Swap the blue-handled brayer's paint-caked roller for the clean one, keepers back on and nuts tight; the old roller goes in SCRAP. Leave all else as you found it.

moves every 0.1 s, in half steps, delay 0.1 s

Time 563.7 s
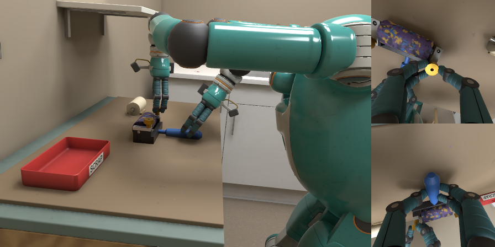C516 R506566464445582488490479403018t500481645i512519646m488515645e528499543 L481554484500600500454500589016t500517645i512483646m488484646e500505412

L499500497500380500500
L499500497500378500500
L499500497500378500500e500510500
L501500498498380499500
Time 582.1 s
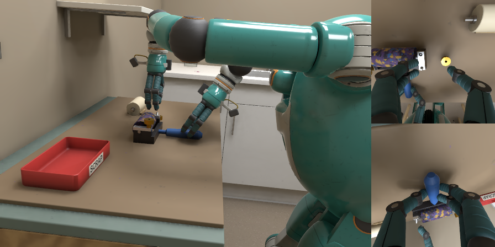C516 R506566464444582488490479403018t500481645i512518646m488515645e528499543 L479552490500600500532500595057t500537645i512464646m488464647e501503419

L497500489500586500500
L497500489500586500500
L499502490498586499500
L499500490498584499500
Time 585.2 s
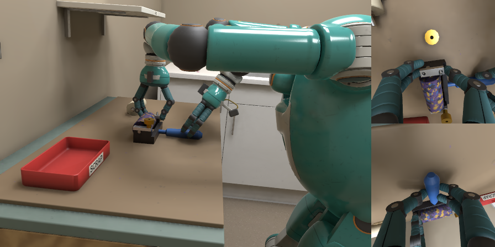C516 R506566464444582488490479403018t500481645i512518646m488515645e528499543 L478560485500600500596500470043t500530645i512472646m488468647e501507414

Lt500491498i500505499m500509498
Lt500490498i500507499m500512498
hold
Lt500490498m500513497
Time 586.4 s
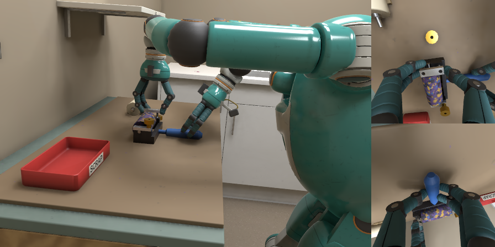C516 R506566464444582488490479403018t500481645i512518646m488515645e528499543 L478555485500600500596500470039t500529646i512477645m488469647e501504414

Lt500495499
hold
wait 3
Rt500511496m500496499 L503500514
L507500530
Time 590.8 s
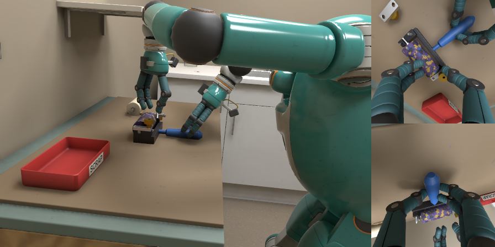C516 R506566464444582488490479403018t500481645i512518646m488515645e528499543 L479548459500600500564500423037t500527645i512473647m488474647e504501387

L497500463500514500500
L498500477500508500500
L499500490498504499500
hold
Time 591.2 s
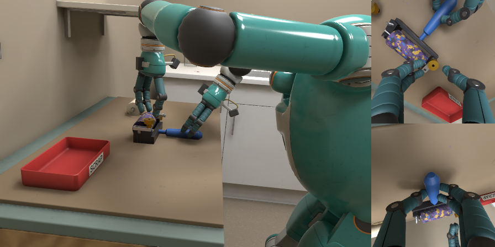C516 R506566464444582488490479403018t500481645i512518646m488515645e528499543 L479548451500600500557500418037t500527646i512473647m488474647e506501382

L500500500
hold
hold
L500510500t500497499i500502499m500502499
L497520501t500491497i500508498m500508498
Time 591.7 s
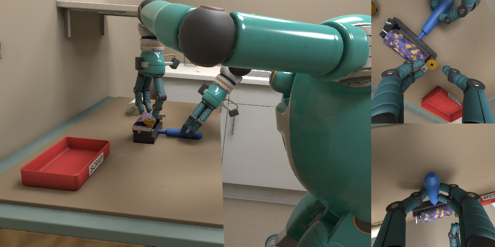C516 R506566464444582488490479403018t500481645i512518646m488515645e528499543 L479548451500600500556500417037t500527646i512473647m488474647e506501382

L497522501t500497499i500503499m500503499
L500516500t500491497i500508498m500508498
L500514500t500500501i500501501m500501501
L500514500t500494499i500505499m500505499
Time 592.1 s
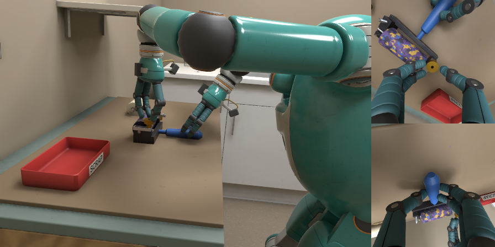C516 R506566464444582488490479403018t500481645i512518646m488515645e528499543 L478552451500600500556500417023t500519643i512480645m488480645e506503382

Lt500505502i500497501m500496501
Lt500505502
Lt500504502i500497501m500502501
Lm500503501
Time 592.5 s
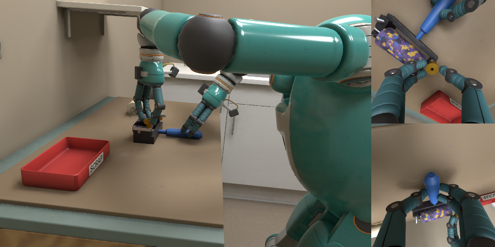C516 R506566464444582488490479403018t500481645i512518646m488515645e528499543 L478554451500600500556500417028t500523645i512478646m488478646e506503382

Lm500504500
Lt500499500
Lt500491497i500506498m500505498
Lt500483494i500512497m500511496
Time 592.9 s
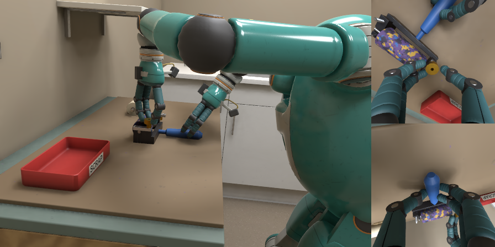C516 R506566464444582488490479403018t500481645i512518646m488515645e528499543 L478554451500600500556500417024t500521645i512479646m488482646e506503382

Lt500479491i500516495m500515494
L500500500t500488496i500508498m500511497
Li500508498
hold
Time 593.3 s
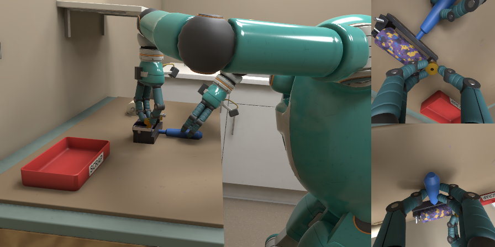C516 R506566464444582488490479403018t500481645i512518646m488515645e528499543 L478554451500600500556500417018t500518644i512483645m488484646e506503382

Lt500488495i500509497m500511496
Lt500486495i500510497m500512496
hold
L500500500500492500500t500485494m500513495
L500500500500452500500i500511496
L502500501500408500500
L502500501499386502500t500484493m500514495
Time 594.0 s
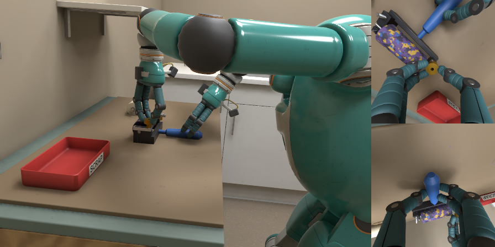C516 R506566464444582488490479403018t500481645i512518646m488515645e528499543 L478554451500600500575500433017t500518645i512483645m488484646e506503382

L501500503499382502500i500512496
L499500502500382500500
L499500502500382500500t500483493
L499500502499382502500
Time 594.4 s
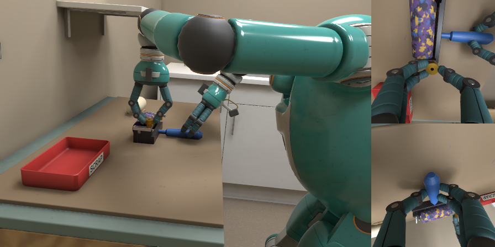C516 R506566464444582488490479403018t500481645i512518646m488515645e528499543 L478554451500600500599500514017t500518644i512483645m488484646e506504382

L499500502499382502500i500513495m500515494
L499500502500382500500t500482492
L497500501500382500500
L497500501500382500500i500514495
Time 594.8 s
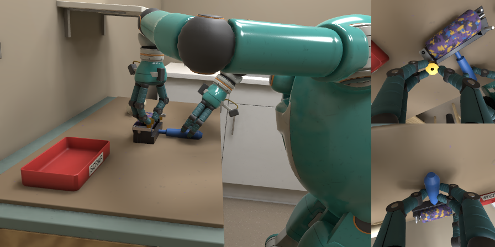C516 R506566464444582488490479403018t500481645i512518646m488515645e528499543 L478554452500600500553500585017t500517644i512483645m488484646e506504383

L497500501499380502500
L498500499499380502500
L498500499500382500500
L498500499500382500500
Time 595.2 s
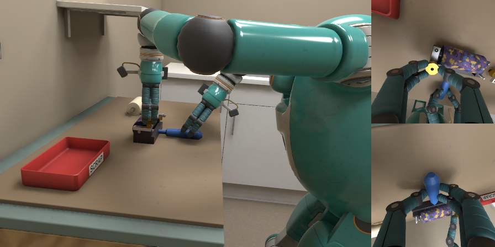C516 R506566464444582488490479403018t500481645i512519646m488515645e528499543 L478554452500600500467500595017t500517644i512483645m488485646e506504383

L498500499500382500500
L499500497498382499500e500492500
L499500497498382499500
L499500497499382502500
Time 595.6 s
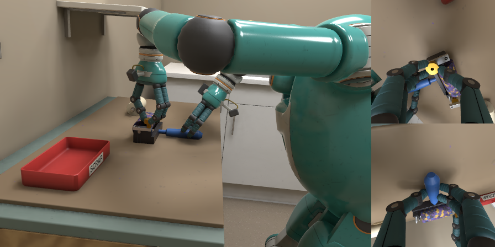C516 R506566464444582488490479403018t500481645i512519646m488515645e528499543 L478554452500600500407500536017t500517644i512483645m488485646e506503383

L499500497499382502500
L499500497500382500500
L501500498500382500500
L501500498500382500500
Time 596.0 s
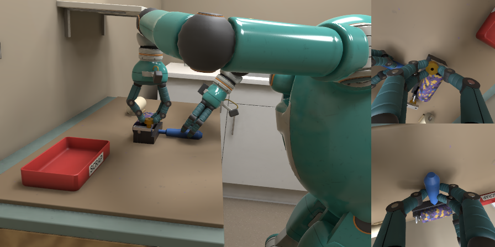C516 R506566464444582488490479403018t500481645i512518646m488515645e528499543 L478554451500600500413500451017t500517644i512483645m488484646e506503382

L501500498500382500500t500486494i500510496m500512495
L501500498500382500500t500495499i500504499m500504499
L503500499500390500500t500501500i500499500m500499500
L503500499498430499500t500502500i500498500m500498500
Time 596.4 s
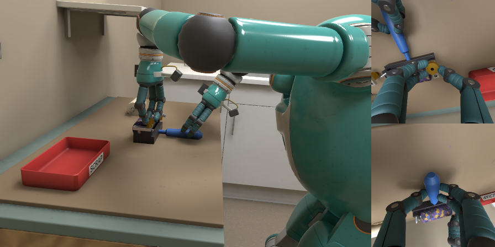C516 R506566464444582488490479403018t500481645i512518646m488515645e528499543 L478554451500600500481500402018t500518645i512482646m488484646e506503382

L500502500498474499500t500503500i500497500m500497500
Li500497500
L500500500i500498500
L500500500502508501500t500501500m500497500
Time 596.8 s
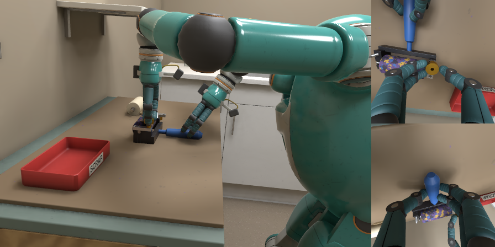C516 R506566464444582488490479403018t500481645i512518646m488515645e528499543 L478554451500600500502500400024t500521645i512479646m488481646e506503382

L500500500502550501500t500502500i500499500m500497500e501494498
L498500499500594500500i500499501
L497498501500616500500i500499501
L499500502501620498500t500501500m500499500
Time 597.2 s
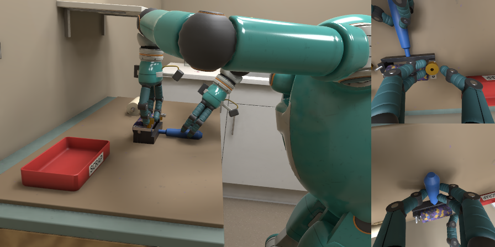C516 R506566464444582488490479403018t500481645i512518646m488515645e528499543 L478554451500600500457500410028t500523645i512478646m488478647e506502382

L499500502501620498500i500499500
L499500502500622500500
L499500502500622500500
L499502502500620500500
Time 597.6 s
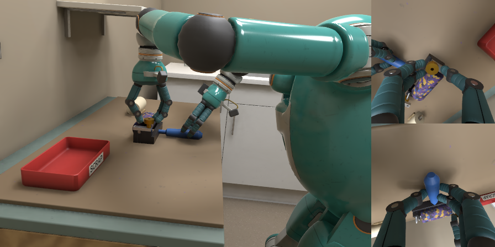C516 R506566464444582488490479403018t500481645i512518646m488515645e528499543 L478554451500600500403500478030t500524645i512477647m488477647e506503383

L500502500500620500500
L502500501501620498500
L501498503501620498500
L501500503502620501500
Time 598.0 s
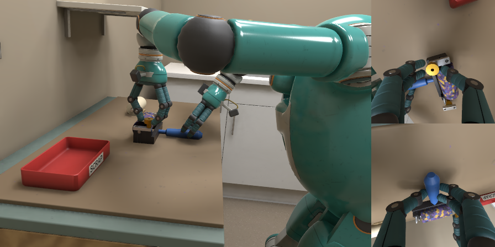C516 R506566464444582488490479403018t500481645i512518646m488515645e528499543 L478554452501600500421501562030t500524645i512477647m488477647e506504383

L502500501502620501500
L503500499500622500500
L503500499500622500500e500494500
L502502501501620498500
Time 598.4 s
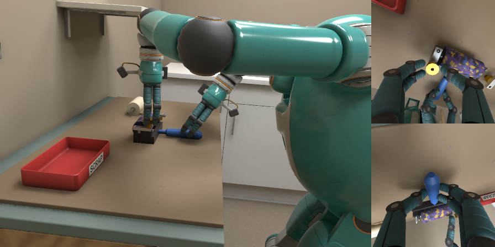C516 R506566464444582488490479403018t500481645i512518646m488515645e528499543 L478554452500600500500500600030t500524645i512477647m488477647e506504383

L500500500501620498500
L501500498500620500500
L501500498500620500500
L501500498501622498500t500497500i500504500m500504500
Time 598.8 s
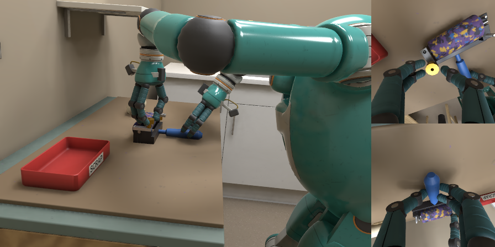C516 R506566464444582488490479403018t500481645i512518646m488515645e528499543 L478554452500600500578500563030t500524645i512477647m488477647e506504382

L500500500501622498500t500496500i500505500m500505500
L499500497500620500500t500496500i500505500m500505500
L499500497500620500500t500496500i500505500m500505500
L499500497501604498500t500496500i500504500
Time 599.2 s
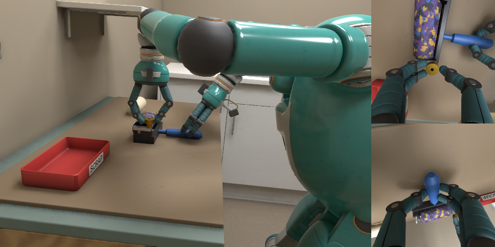C516 R506566464444582488490479403018t500481645i512518646m488515645e528499543 L478554451500600500598500479022t500520645i512481647m488482647e506504382

L500502500501522498500t500498499i500502499m500502499
L502502501500432500500t500494498i500505498m500505498
L501502503499388502500t500491496i500507497m500507497
L499500502499380502500t500493497i500505498m500506498e499492502
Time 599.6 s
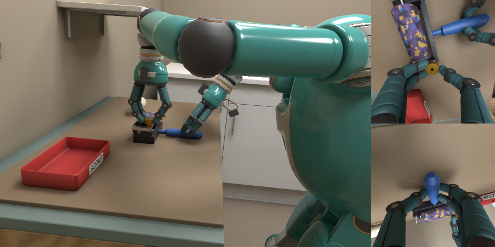C516 R506566464444582488490479403018t500481645i512518646m488515645e528499543 L478554451500600500598500482018t500518645i512483646m488483646e506505382

L499500502500380500500t500492497i500506498m500507498
L499498502500378500500
L499498502500378500500
L499500502499380502500
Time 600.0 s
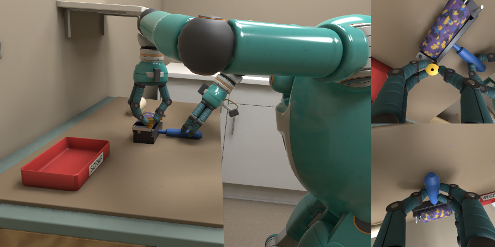C516 R506566464444582488490479403018t500481645i512518646m488515645e528499543 L478554452500600500575500566017t500518644i512484646m488484646e506504382

L497500501499380502500m500506498
L497500501500378500500
L498500499500378500500
L498500499500380500500m500507498
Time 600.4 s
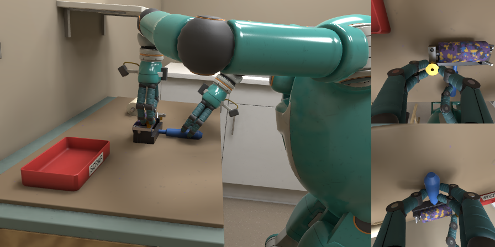C516 R506566464444582488490479403018t500481645i512518646m488515645e528499543 L478554452500600500495500600017t500518644i512484646m488484646e506504383

L498500499499380502500t500491497i500507498m500508497e500492500
L498500499497378501500t500493498i500505499m500506498
L498498499500378500500t500492498i500506499m500507498
L499500497500380500500t500491497i500507498m500508498
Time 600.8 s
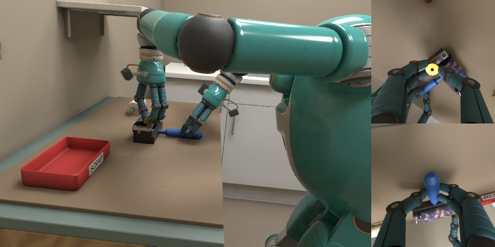C516 R506566464444582488490479403018t500481645i512519646m488515645e528499543 L478554452500600500419500559017t500518645i512484646m488484646e506503383

L499500497500380500500t500492497i500506498m500507498
L499500497498380499500t500493497
L501500498498378499500
L501500498499378502500
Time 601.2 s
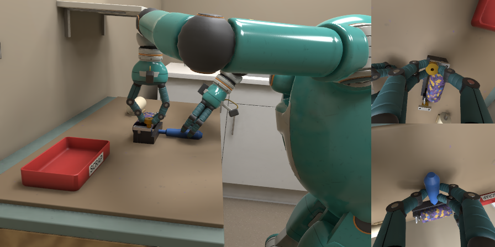C516 R506566464444582488490479403018t500481645i512519646m488515645e528499543 L478554451500600500404500474017t500518645i512484646m488484646e506503382

L501500498499380502500t500491497i500506498
L501500498500380500500t500493498i500505498m500506498
L501500498500380500500t500498499i500502499m500502499e501492498
L501500498500388500500t500501500i500499500m500499500
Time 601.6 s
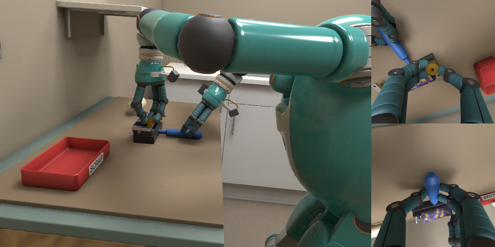C516 R506566464444582488490479403018t500481645i512518646m488515645e528499543 L478554451500600500460500408017t500518645i512484646m488484646e506503382

L501500498500428500500t500502500i500498500m500498500
L500500500500472500500t500503500i500497500m500497500
Lt500504500i500496500m500497500
Lt500502500m500497500
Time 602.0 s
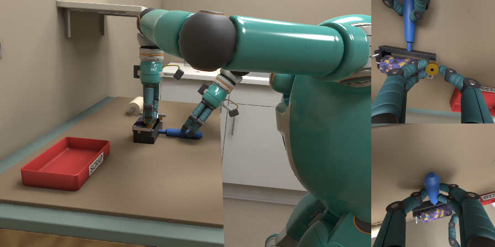C516 R506566464444582488490479403018t500481645i512518646m488515645e528499543 L478554451500600500503500400023t500521645i512481646m488481647e506502382

L500500500500510500500m500498500
L500500500500550500500t500501500i500498500m500498500
L500500500500594500500
L499500502500616500500
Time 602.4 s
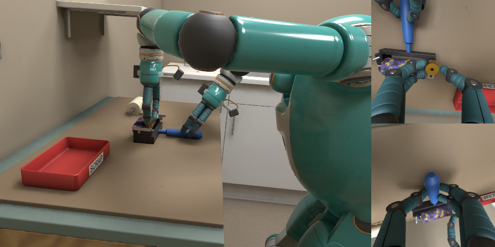C516 R506566464444582488490479403018t500481645i512518646m488515645e528499543 L478554451500600500478500403027t500523645i512478647m488478647e506502382

L499500502500620500500t500501500m500499500
L497502501501620498500
L497502501501622498500
L499500502500622500500
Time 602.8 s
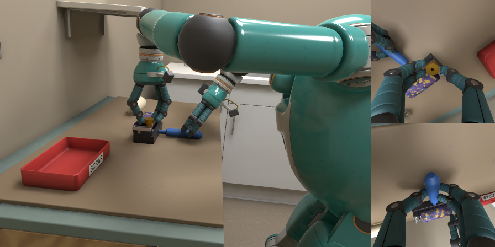C516 R506566464444582488490479403018t500481645i512518646m488515645e528499543 L478554451500600500410501456029t500524645i512477647m488477647e506503382

L501498503500620500500
L502500501500620500500
L500500500500620500500
L500500500500622500500
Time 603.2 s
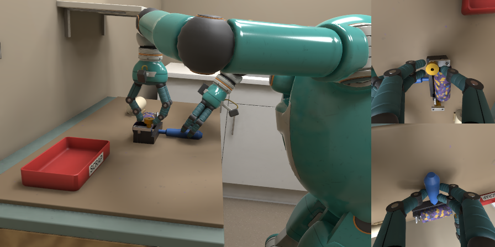C516 R506566464444582488490479403018t500481645i512518646m488515645e528499543 L478554451500600500410500543029t500524645i512477647m488477647e506504383

L501500503501622498500
L502500501501620498500e500494500
L502500501503620499500
L502500501502620501500
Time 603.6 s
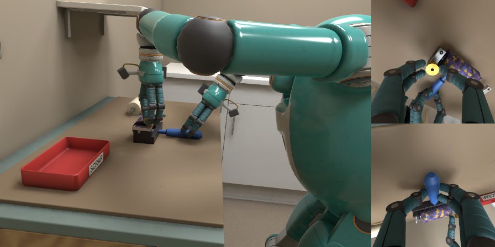C516 R506566464444582488490479403018t500481645i512519646m488515645e528499543 L478554452500600500477500597029t500524645i512477647m488477647e506503383

L503502499500620500500
L501500498500622500500
L501500498501622498500
L501500498501620498500
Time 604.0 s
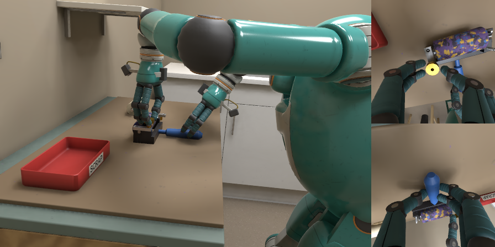C516 R506566464444582488490479403018t500481645i512518646m488515645e528499543 L478554452500600500562500578029t500524645i512477647m488477647e506504382

L500500500500620500500t500497500i500504500m500504500
L500500500500620500500t500496500i500505500m500505500
L501500498501622498500i500505500m500505500
L499500497501620498500t500496501i500505500m500505500
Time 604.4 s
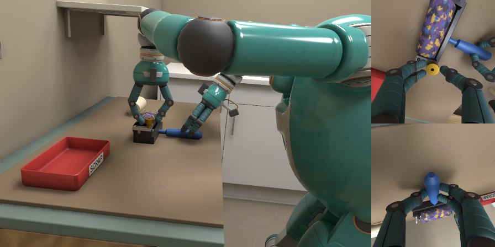C516 R506566464444582488490479403018t500481645i512519646m488515645e528499543 L478554452500600500600500501023t500521645i512481647m488481647e506504382

L499500497500604500500t500496501
L500502500500522500500t500499499i500502499m500502499
L502502501500432500500t500494497i500505498m500505498
L502502501500388500500t500489495i500508497m500509497e500494500
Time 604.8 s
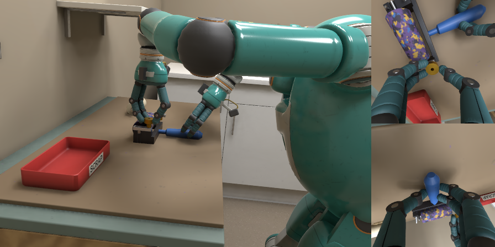C516 R506566464444582488490479403018t500481645i512519646m488515645e528499543 L478554451500600500592500462020t500519646i512483647m488482647e506505382

L500500500500380500500t500489495i500508497m500510496
L499498502499380502500t500489496i500509497m500511496
L499498502499378502500
L499498502500378500500
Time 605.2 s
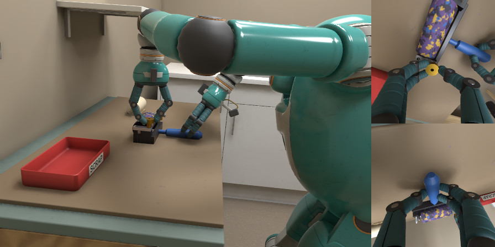C516 R506566464444582488490479403018t500481645i512518646m488515645e528499543 L478554452500600500588500547016t500517644i512485646m488484646e506504383

L500498500500380500500m500510497
L500498500500380500500
L497498501499380502500
L497500501499378502500
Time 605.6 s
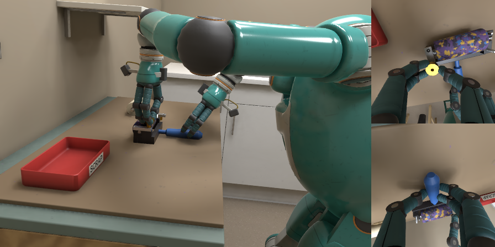C516 R506566464445582488490479403018t500481645i512518646m488515645e528499543 L478554452500600500518500598016t500518645i512485646m488484646e506504383

L497500501500378500500e500492500
L498498499500380500500
L498498499500380500500
L500500500499380502500
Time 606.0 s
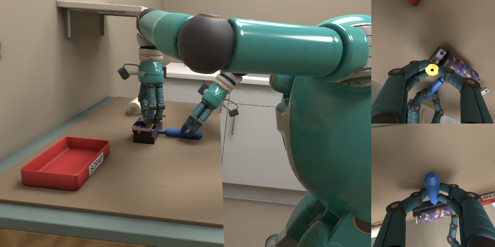C516 R506566464444582488490479403018t500481645i512518646m488515645e528499543 L478554452500600500435500576016t500517645i512485646m488484647e506503382

L500500500499378502500
L500498500500378500500
L500498500500378500500
L500500500500380500500
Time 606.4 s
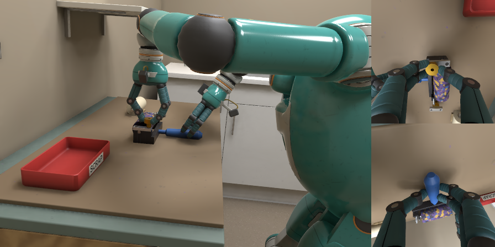C516 R506566464444582488490479403018t500481645i512518646m488515645e528499543 L478554451500600500400500495016t500517645i512485646m488484646e506503382

L500500500500380500500
L501498498500380500500
L500498500498378499500t500492497i500506498m500507497e500492500
L500500500498378499500t500497499i500502499m500503499
